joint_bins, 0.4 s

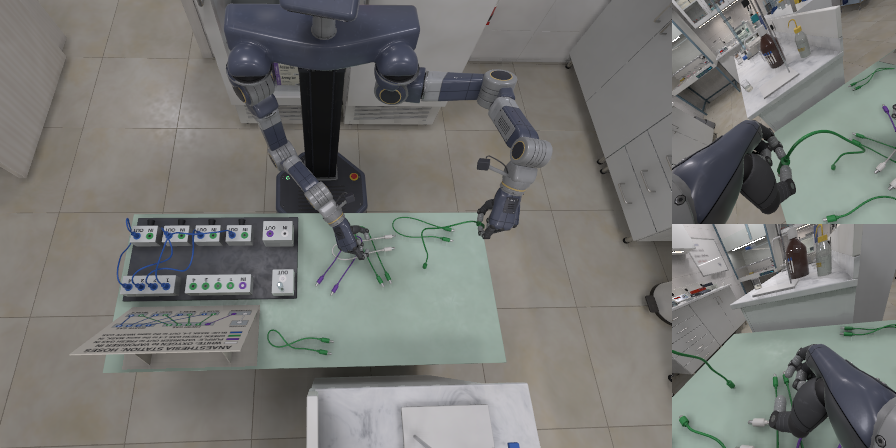R joints -39 22 10 93 10 -55 50, 514 138 868, 7 78 -62, 100 -8 0, 16, tips 17 25 107, 17 69 108, 6 44 74, -10 40 66, -21 39 59. L joints 75 98 -70 74 103 -75 -1, 530 418 1067, -2 -15 -99, -99 11 0, 3, tips 18 -33 107, 19 -58 108, 6 -45 63, -10 -43 56, -22 -41 51. Torso joints 510. Base. Camera 853 -33 1963, -36 6 -93, 5 100 4

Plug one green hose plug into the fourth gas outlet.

107 155 118 68 107 164 151 43 128 128 128 128 128 128 128 128 128 128 128 128 128 128 128 125 134 136 119 133 119 125 0 128 128 128 128 128 128 128 128 128 128 128 128 128 128 128 128 128 128 128
